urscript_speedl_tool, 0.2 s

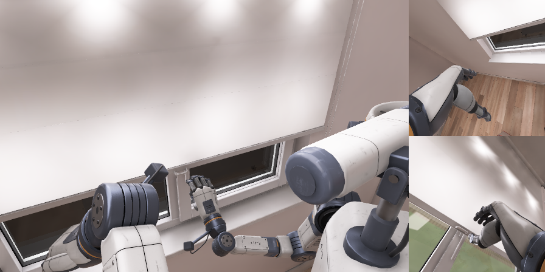R -55 605 703, -41 21 89, -10 -98 18, 34, tips 15 23 124, 21 71 126, 4 71 126, -13 71 122, -28 73 109. L -185 406 261, 0 100 0, 94 0 -34, 96, tips 15 12 123, 21 -106 124, 4 -106 125, -13 -107 122, -28 -104 102. Camera 1923, -1 49 87, 100 1 0

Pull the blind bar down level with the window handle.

speedl(in_tool([0.002, -0.007, -0.047, 0.00, 0.00, 0.00]), a=5) # right
rq_move(167) # right
set_thumb([0.000, 0.000, 0.000]) # right
set_index([0.000, 0.000, 0.000]) # right
set_middle([0.000, 0.000, 0.000]) # right
set_ring([0.000, 0.000, 0.000]) # right
set_little([0.000, 0.000, 0.000]) # right
speedl(in_tool([0.000, 0.000, 0.000, 0.00, 0.00, 0.00]), a=5) # left
rq_move(0) # left
set_thumb([0.000, 0.000, 0.000]) # left
set_index([0.000, 0.000, 0.000]) # left
set_middle([0.000, 0.000, 0.000]) # left
set_ring([0.000, 0.000, 0.000]) # left
set_little([0.000, 0.000, 0.000]) # left
